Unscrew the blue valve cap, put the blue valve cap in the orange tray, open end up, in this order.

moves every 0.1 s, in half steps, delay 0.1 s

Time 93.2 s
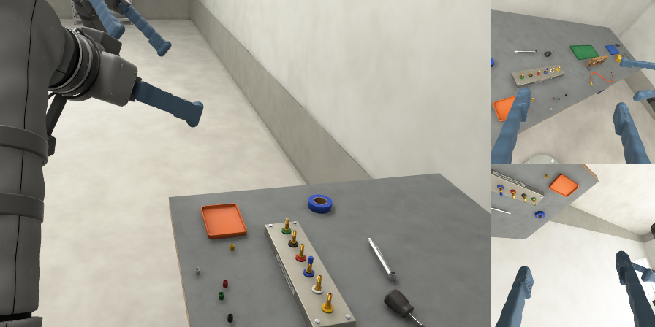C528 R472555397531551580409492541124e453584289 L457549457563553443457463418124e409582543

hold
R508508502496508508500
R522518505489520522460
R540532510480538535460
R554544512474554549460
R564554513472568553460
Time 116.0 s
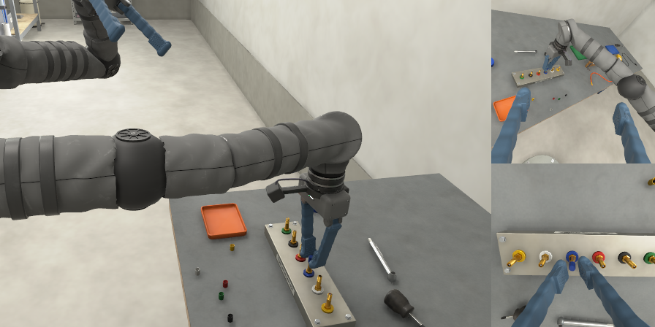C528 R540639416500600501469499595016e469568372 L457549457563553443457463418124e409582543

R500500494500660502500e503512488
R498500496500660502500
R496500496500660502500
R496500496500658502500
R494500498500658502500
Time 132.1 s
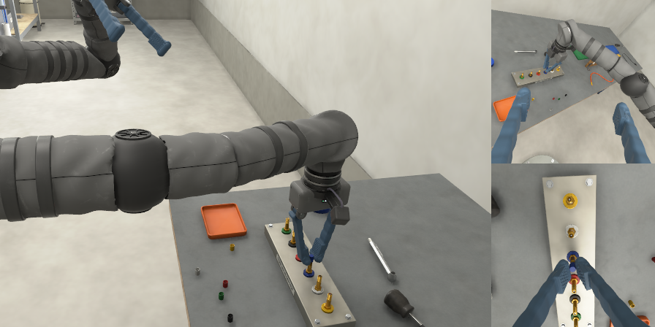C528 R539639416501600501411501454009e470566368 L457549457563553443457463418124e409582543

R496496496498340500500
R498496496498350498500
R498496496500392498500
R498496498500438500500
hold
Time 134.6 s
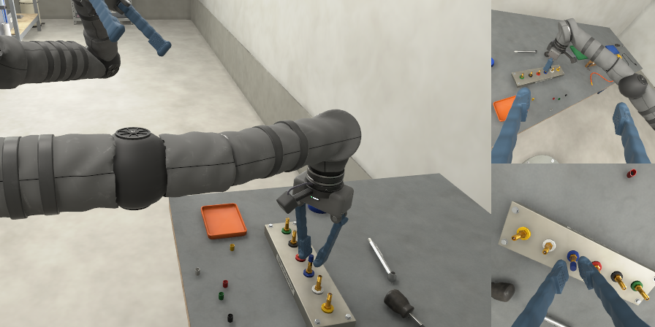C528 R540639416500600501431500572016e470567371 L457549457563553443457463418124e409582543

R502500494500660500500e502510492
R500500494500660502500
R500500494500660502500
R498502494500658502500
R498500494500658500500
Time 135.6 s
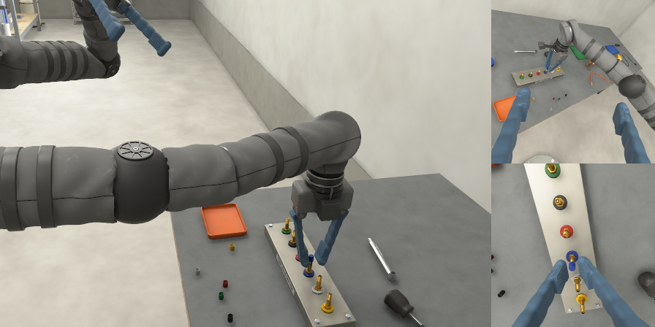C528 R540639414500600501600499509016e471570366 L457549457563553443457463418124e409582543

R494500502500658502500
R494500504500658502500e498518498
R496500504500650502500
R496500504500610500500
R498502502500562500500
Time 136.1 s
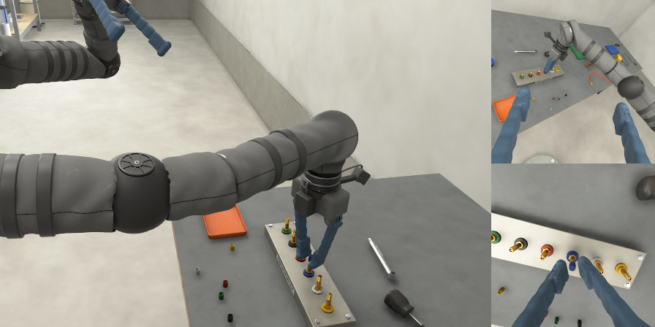C528 R539638415500600501562500421016e471572365 L457549457563553443457463418124e409582543

hold
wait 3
R500498500
hold
hold
R500500500500500500492
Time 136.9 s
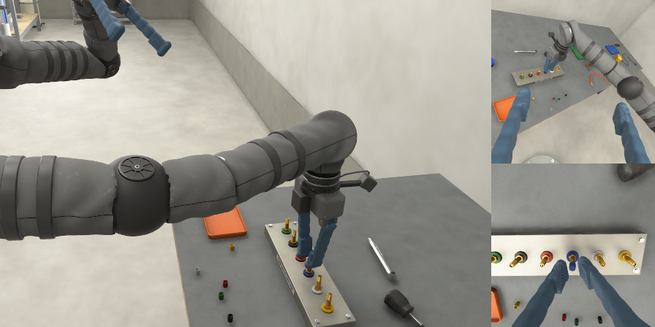C528 R538639415501600501539500408016e471573365 L457549457563553443457463418124e409582543

R500500500
hold
hold
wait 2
R500500500500492500500
R502500498500450500497
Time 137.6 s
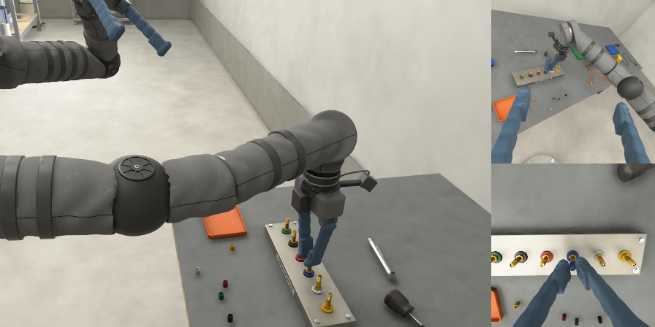C528 R538639415501600501539500408009e471573365 L457549457563553443457463418124e409582543

R502500498498404500500
R504500496498366500500
R504500496498350498500
R506500498500344498500
R506500498500342498500
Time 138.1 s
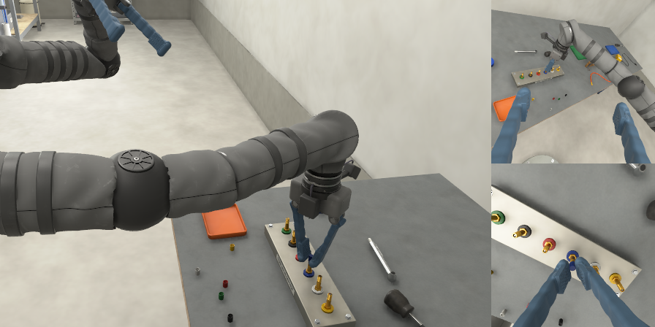C528 R539638414500600500586500448008e471571365 L457549457563553443457463418124e409582543

R506500500498342500500
R506500502498342500500
R506500502498342498500
R504500504500342498500
R504500504500342498500
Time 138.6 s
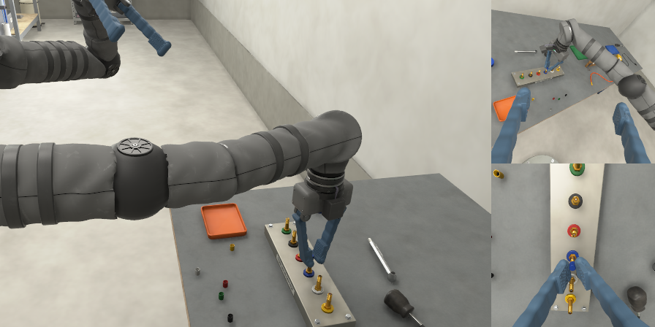C528 R540638414500600500590500544008e470569368 L457549457563553443457463418124e409582543

R504500506500344498500
R502500506498344498500
R500500506498342498500
R500500506498342500500
R498500506500342500500
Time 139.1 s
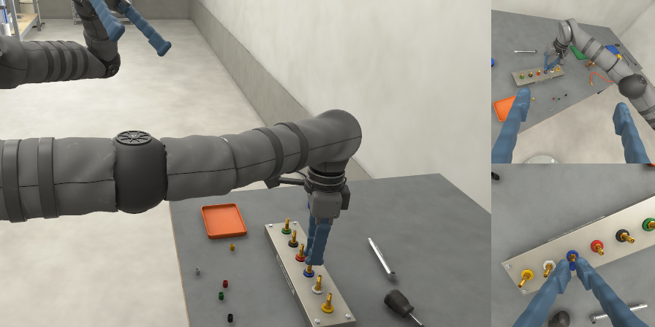C528 R540638415501600500490500599008e470568370 L457549457563553443457463418124e409582543

R498500504500342500500
R496500504500342500500
R496500502500342498500
R494500502500342498500
R494498500500342500500
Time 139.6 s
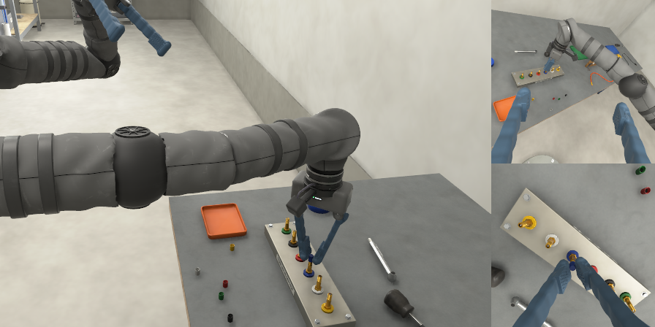C528 R540638416500600500406500534008e470567370 L457549457563553443457463418124e409582543

R494498498498342500500e503500488
R496498498498342500500
R496498496500344500500
R496498496500344500500
R496496496500352500500
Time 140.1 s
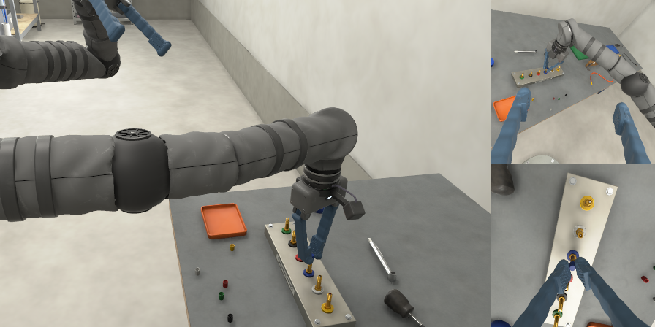C528 R539638416501600500428501431008e471566367 L457549456563553443457463418124e409582543

R498496496500392500500
R498498498500438500500
hold
R500500500
hold
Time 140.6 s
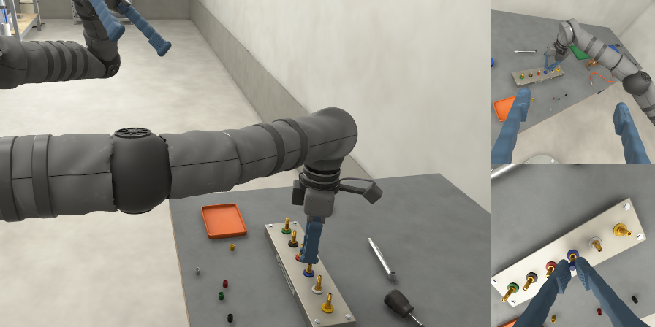C528 R538638416500600501489501401008e471565365 L457549457563553443457463418124e409582543

hold
hold
R500498500500512500500
R502496500500520500500
R506494498500520500500
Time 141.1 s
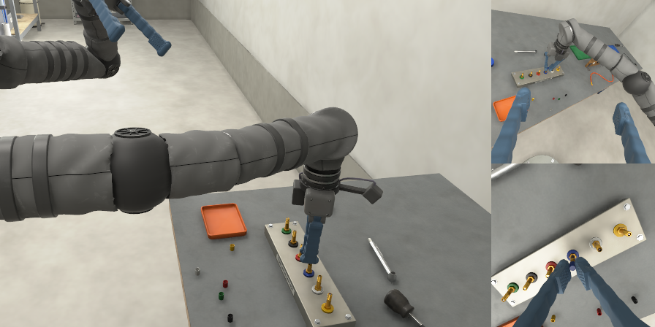C528 R538637416500600501487501401008e471565365 L457549457563553443457463418124e409582543

R512494497
R514500497
R514506497
R508510498500500498500
R502510500
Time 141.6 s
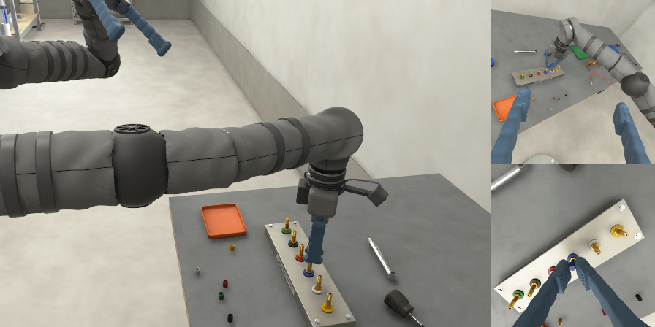C528 R540637415500600501480501402008e470565369 L457549457563553443457463418124e409582543

R494508502
R488504503
R484502503
R478500505
R478502505
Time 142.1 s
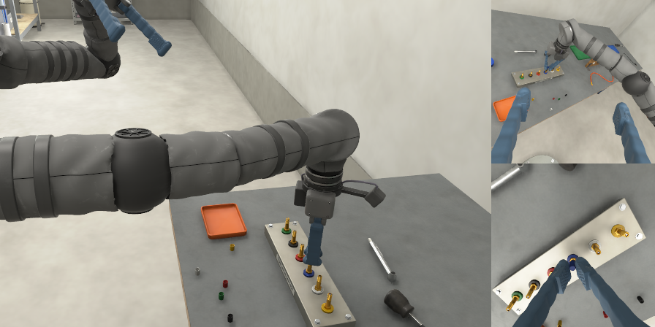C528 R540638415502600501479501402008e471565366 L457549457563553443457463418124e409582543

R480502507500500502506
R482500505
R484496505
hold
hold
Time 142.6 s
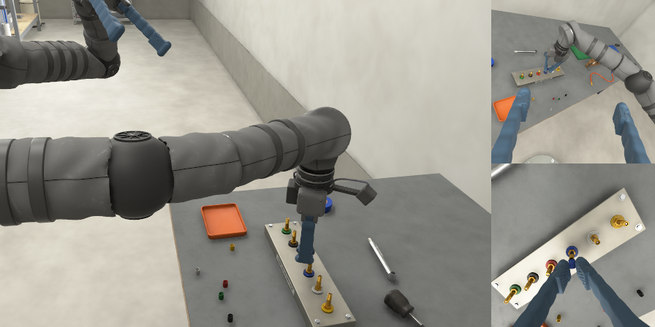C528 R536638416501600501479501402009e472564362 L457549457563553443457463418124e409582543

hold
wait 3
R500500500500500502500
R500502500
R500506502498500502500
R500508502498500502500
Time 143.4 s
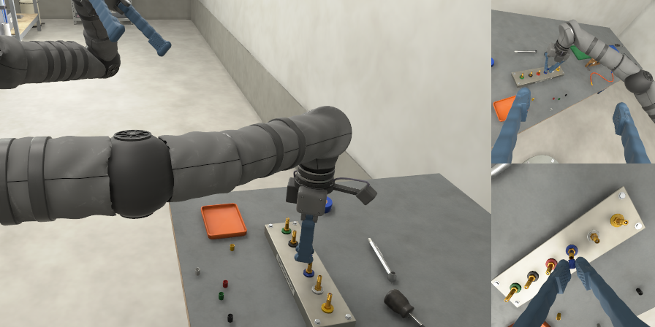C528 R536637416500600501479501402009e472564362 L457549457563553443457463418124e409582543

R498508502
R498510500
R498514500
R498518500
R500522500
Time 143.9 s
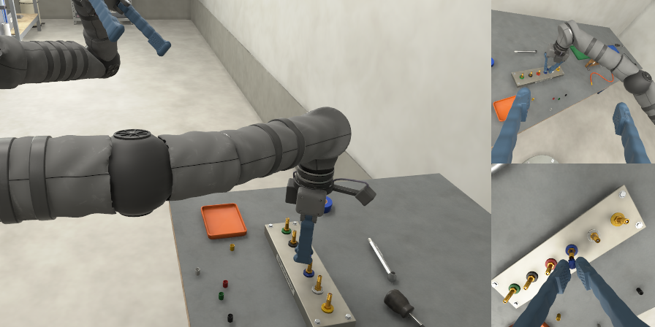C528 R535638416500600500479500402009e472564363 L457549456563553443457463418124e409582543

R502526498
R506526498
R506518498
R508510498
R508504498
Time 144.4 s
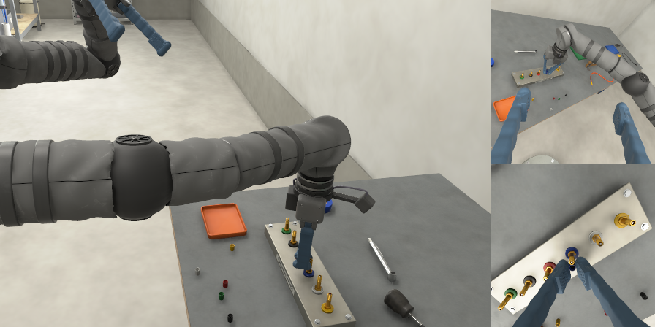C528 R536642416499600500479500402009e471566364 L457549457563553443457463418124e409582543

R502498498
R498494498
R494484500
R494474500
R494464502
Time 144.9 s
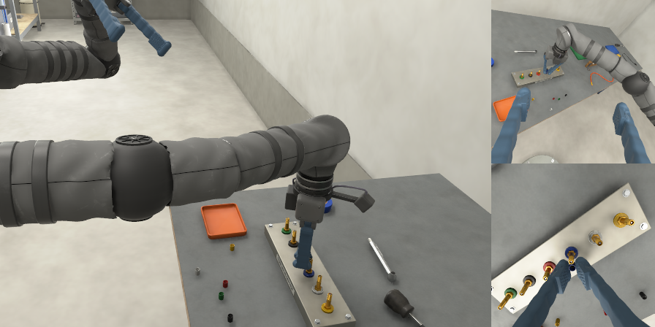C528 R535641416500600500479500402009e472566364 L457549456563553443457463418124e409582543

R498460502
R498468500
hold
hold
hold
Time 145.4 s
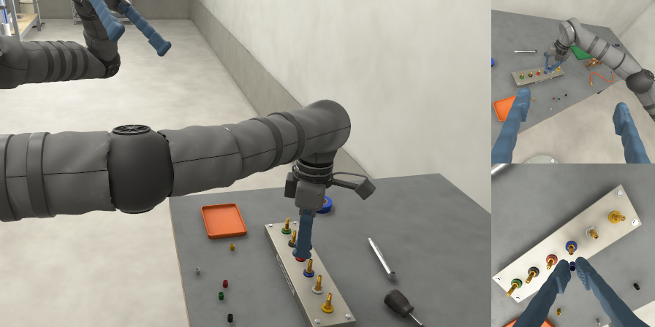C528 R535635416500600500479500402009e472562362 L457549457563553443457463418124e409582543

hold
R493492514508502490500
R483484527517506477500
R468476549528510463500e511504376
R451472568536514458500e507516378
R434474587540516458500e502528406
